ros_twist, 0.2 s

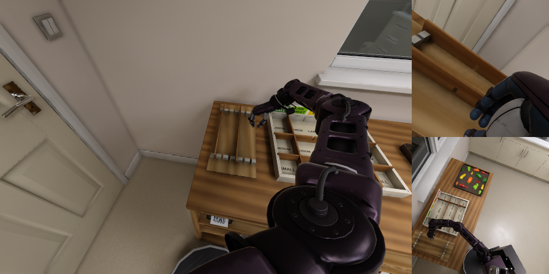R 412 -524 80, -8 9 -99, 75 66 0, 11, tips 13 28 104, 18 51 105, 3 51 105, -10 52 102, -23 53 92. Base. Head -34 49. Camera 120 -46 583, 54 -37 -75, -56 -83 0

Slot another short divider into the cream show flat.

twist: {linear: {x: -0.003, y: 0.002, z: 0.002}, angular: {x: 0.00, y: 0.00, z: 0.00}}
gripper: {position: 0.011}
thumb: {thumb_x: 0.000, thumb_y: 0.000, thumb_z: 0.000}
index: {index_x: 0.000, index_y: 0.000, index_z: 0.000}
middle: {middle_x: 0.000, middle_y: 0.000, middle_z: 0.000}
ring: {ring_x: 0.000, ring_y: 0.000, ring_z: 0.000}
little: {little_x: 0.000, little_y: 0.000, little_z: 0.000}
cmd_vel: {linear: {x: 0.090, y: 0.111}, angular: {z: 0.28}}
head: {pan: 0.00, tilt: 0.00}
